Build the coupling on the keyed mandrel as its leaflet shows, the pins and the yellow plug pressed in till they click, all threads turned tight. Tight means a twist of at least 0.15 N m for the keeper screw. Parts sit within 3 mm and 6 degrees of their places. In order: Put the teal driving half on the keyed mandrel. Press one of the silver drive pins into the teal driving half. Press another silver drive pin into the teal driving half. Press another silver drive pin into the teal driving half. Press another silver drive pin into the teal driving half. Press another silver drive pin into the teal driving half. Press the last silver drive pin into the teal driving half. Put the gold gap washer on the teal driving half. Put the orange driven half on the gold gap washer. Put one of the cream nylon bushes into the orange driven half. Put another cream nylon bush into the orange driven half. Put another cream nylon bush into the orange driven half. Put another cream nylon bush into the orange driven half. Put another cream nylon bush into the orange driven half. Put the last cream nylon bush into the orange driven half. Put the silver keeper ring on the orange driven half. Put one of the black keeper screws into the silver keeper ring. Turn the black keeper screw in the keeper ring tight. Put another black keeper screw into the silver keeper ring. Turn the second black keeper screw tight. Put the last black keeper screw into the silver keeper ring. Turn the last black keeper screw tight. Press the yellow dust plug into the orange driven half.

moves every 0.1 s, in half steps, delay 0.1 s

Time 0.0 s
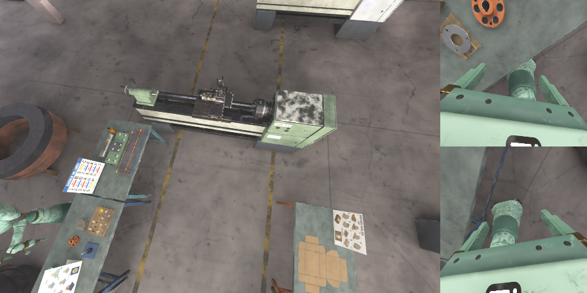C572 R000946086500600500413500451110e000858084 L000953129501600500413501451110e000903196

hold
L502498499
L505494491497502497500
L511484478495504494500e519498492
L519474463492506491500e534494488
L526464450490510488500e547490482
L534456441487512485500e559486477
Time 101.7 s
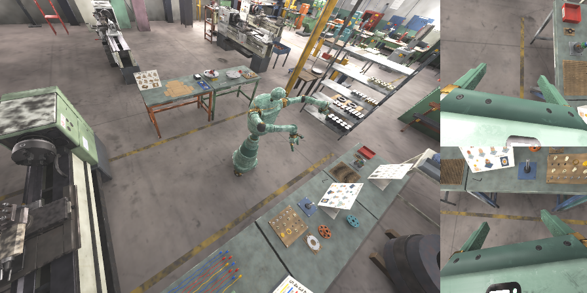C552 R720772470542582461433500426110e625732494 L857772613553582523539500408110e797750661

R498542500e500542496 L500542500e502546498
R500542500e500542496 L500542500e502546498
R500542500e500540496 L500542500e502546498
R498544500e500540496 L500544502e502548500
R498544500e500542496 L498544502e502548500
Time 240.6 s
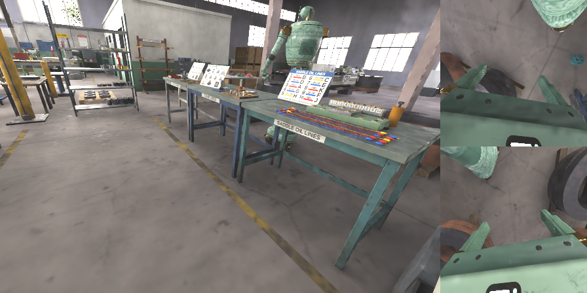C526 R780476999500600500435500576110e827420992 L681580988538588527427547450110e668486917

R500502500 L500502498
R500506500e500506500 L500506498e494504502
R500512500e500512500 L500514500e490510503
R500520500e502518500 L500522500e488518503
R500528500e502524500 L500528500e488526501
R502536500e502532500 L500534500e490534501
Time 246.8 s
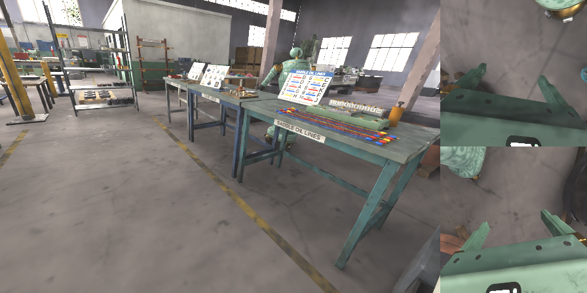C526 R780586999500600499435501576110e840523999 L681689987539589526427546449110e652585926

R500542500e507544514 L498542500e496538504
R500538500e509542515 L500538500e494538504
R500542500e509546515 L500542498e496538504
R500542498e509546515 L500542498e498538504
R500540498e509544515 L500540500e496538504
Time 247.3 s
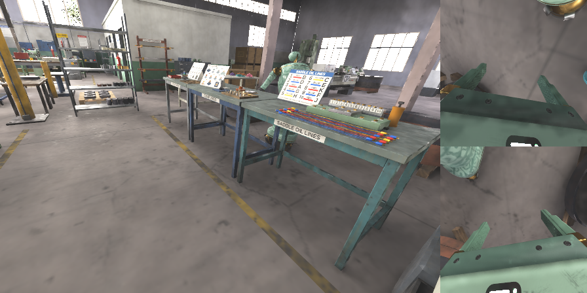C526 R780598999500600499435501576110e842536999 L681701987539589526427546449110e650595927

R500540500e507546514 L500540500e496538504
R500540500e507546514 L500540500e496538506
R500542500e507544514 L500542500e498538506
R500540498e507544514 L500540498e498538504
R500538498e507544514 L500538498e496536504
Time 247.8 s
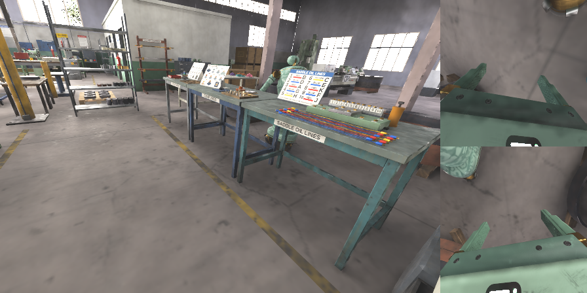C526 R780609999500600499435501576110e844548999 L681712987539589526427546449110e650606929

R500538500e507544514 L498540500e498536506
R500538500e507544514 L500538500e498536506
R500540498e507544514 L502538500e498536504
R500540498e507544516 L500538500e498536504
R500538500e507544516 L500540500e498538504
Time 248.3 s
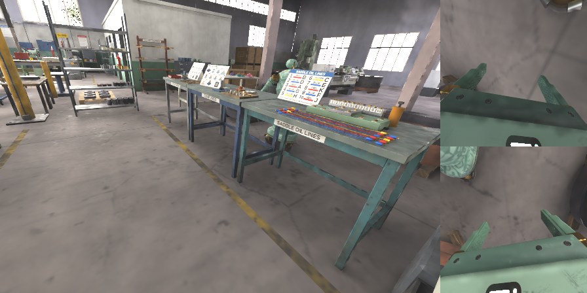C526 R780620999500600499435501576110e846560999 L681723986539589526427546450110e649616930

R500538500e507546516 L500540500e498538504
R500540498e507548516 L500542500e500538506
R500538498e507546516 L500540500e500536506
R500536498e507544516 L500538500e498536504
R502538500e507546516 L500538500e498536504
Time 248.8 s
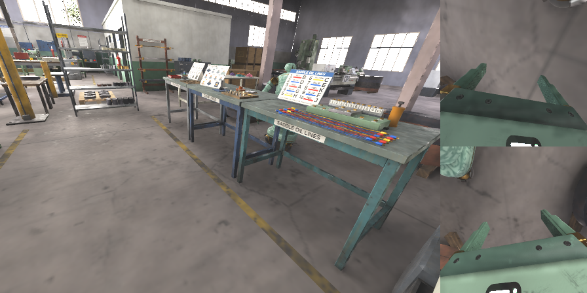C526 R780630999500600499435501576110e848572999 L681734987539589526427547449110e649626932

R500536500e507546516 L500536502e498536504
R500530498502500500500e505542516 L500530502e496532502
R500522498e505534514 L500522502502500500500e496526500
R500512498e503522510 L500514502e498516500
L500508502
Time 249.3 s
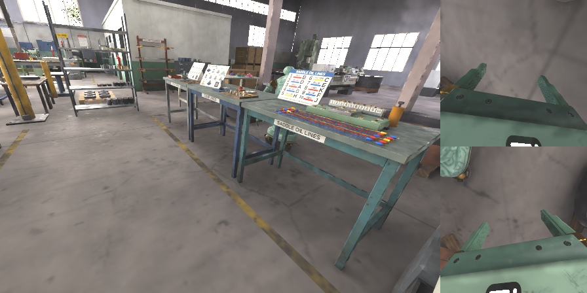C526 R780638999500600500435500576110e850583999 L681742987539588526427547450110e648634932

hold
hold
L500500498
hold
hold
R490508499498500504500
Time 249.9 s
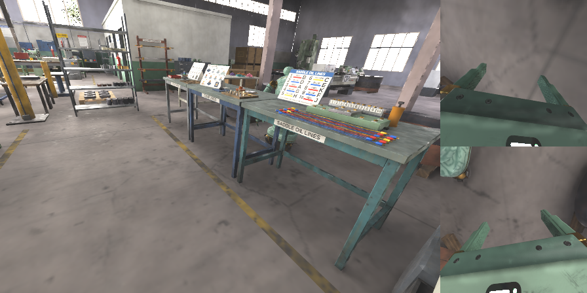C526 R780638999500600500435500576110e850584999 L681742988539588526427547450110e648635932

R476522502493500508500
R456540505489500513500
R437554508485500519500
R425564511480500525500
R421568511478500527500
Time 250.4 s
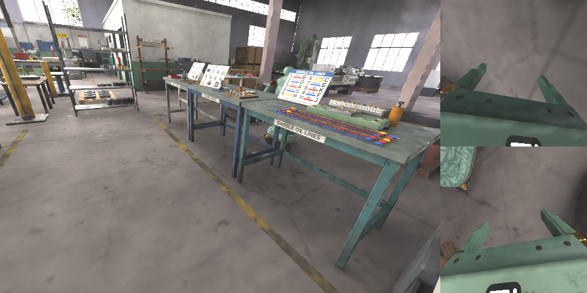C526 R771646999491599492435500576110e844592999 L681742987539588526427547450110e648635932

R423568511480500525500
R423564511482500525500
R433554508484500523500
R449542507487502517500
R470524504493502512500
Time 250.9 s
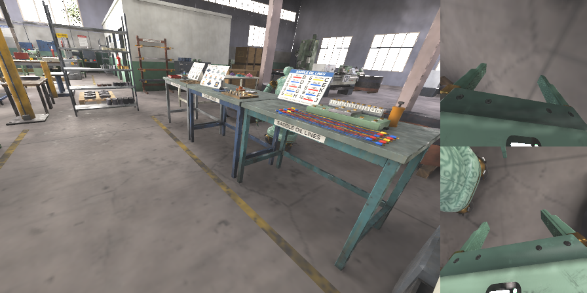C526 R751664999470592473434501576110e830609999 L681742987539588526427547450110e648635932

R488508501
R498502500
R500500500500500500500
hold
hold
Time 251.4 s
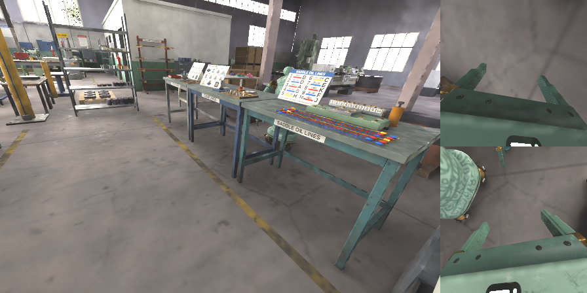C526 R747667999465589470435500576110e826612999 L681742987539588526427547450110e648635932

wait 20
L502498500502500500500
L504498506504500500500
L507496512508500499500
L511492523514500497500
L514490531520500497500
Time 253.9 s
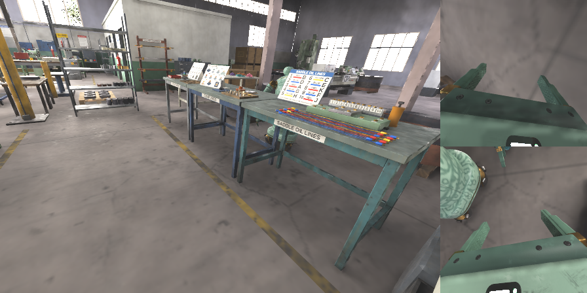C526 R747667999465589470435500576110e826612999 L682742989539587529427549451110e648636932

L514488539524498500500e508508499
L507488543528496504500e508508501
L501488548532494508500e510508501
L493488550531492514500e514510499
L481492543527488520500e516510499
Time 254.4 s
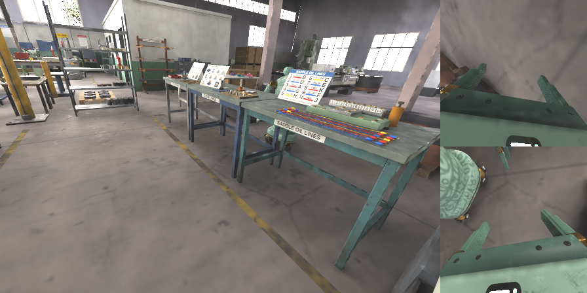C526 R747667999465589471435500576110e826612999 L684739999537579549427558462110e650638932

L470498534522486527500e516510499
L462506524516484533500e518512499
L455516507504484538500e520514499
L450524491493484542500e518512499
L454532471483488541500e520512501
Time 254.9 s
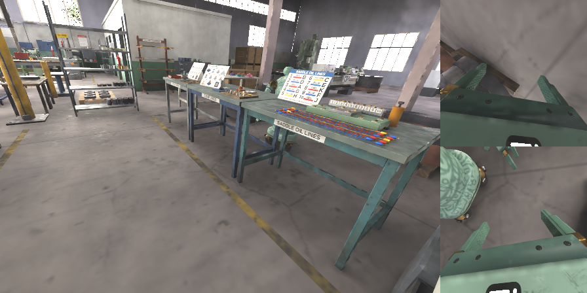C526 R747667999466589470435500576110e826612999 L676740999510575565418543462110e655641932

L461538453471492540500e520512501
L472538438462496536500e518512501
L483538425454502529500e516510501
L495536420451506521500e516510501
L507530418451510515500e516510503
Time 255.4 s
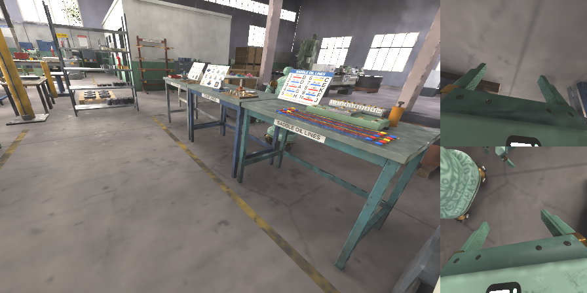C526 R747667999466589470435500576110e826612999 L666750995478588542412501452110e659644933

L515524419451512509500e514508503
L521518425454512503500e514508503
L522512435460512499500e512506503
L521508449468512496500e508504503
L519504461476510494500e506504502
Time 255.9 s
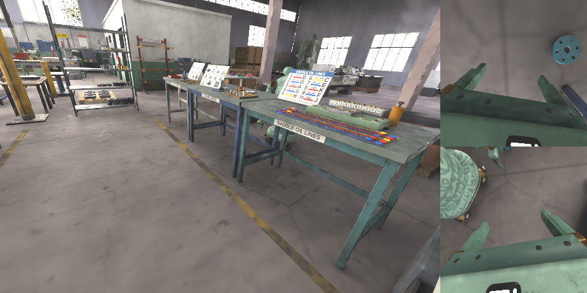C526 R747667999466589470435500576110e826612999 L671756973474597503408476469110e663646933

L514502473482506497500
L507500486
hold
hold
hold
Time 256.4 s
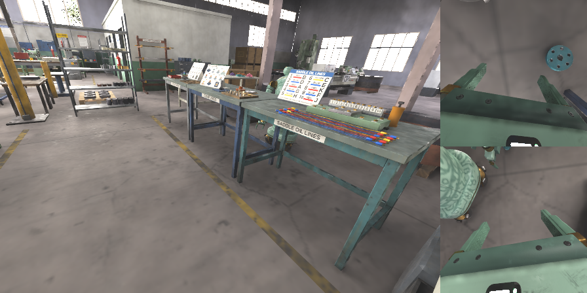C526 R747667999465589470435500576110e826612999 L673757968476597494406475475110e664646933

R513508487500504500500
R526520472502508498500
R539534452502512498500
R548544441500516498500
R554550433500516498500
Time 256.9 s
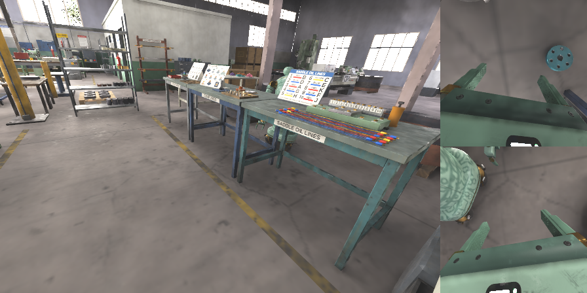C526 R754673999465590474441500580110e834616999 L673757968476597494406476475110e664646934

R557552431500518496500
R559552432500518496500
R559552432500518498500
R557550431500518498500
R557550431500518498500
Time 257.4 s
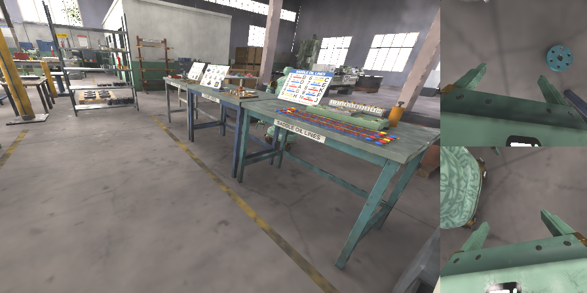C526 R769687999463591481455501589110e853624999 L673757968476597494406475475110e664646934

R556552433502518498500
R558552434502518500500
R559552432500518500500
R557550431500518498500
R557550431500518498500
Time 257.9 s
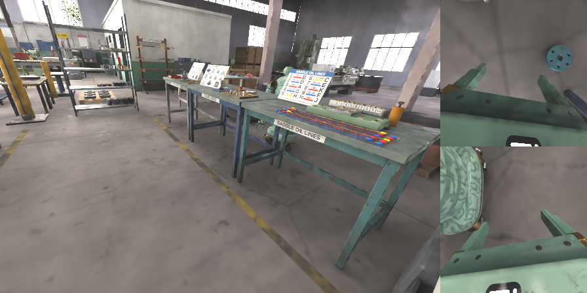C526 R786702999461591489473500596110e870628986 L673757968476597494406475475110e664646933

R559552432500518500500
R557552431500518500500e532484438
R552548437500518500500
R543538449500514500500
R533526462500510500500
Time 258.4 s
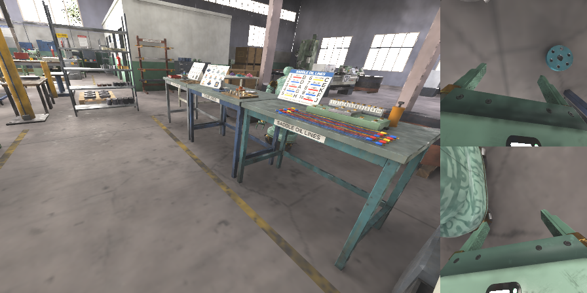C526 R800715990460591495487500599110e877625972 L673757968476597494406475475110e664646934

R517514481
hold
hold
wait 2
B502501501
B504501502
